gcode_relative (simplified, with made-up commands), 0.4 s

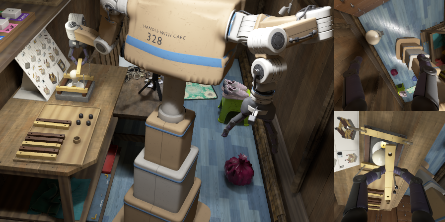R -158 -611 193, 3 2 -100, -52 85 0, 13, tips 0 -15 145, 0 15 146. L 399 393 467, 0 0 -100, 0 -100 0, 126, tips 0 75 146, 0 -74 147. Base. Camera 1243 452 1113, -76 -29 -57, -41 91 7

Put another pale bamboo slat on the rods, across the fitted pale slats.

T1 G91 G1 X-23.4 Y0.3 Z4.2 A0.1 B-0.1 C-8.0 S0.0
T2 G91 G1 X0.0 Y-0.3 Z0.0
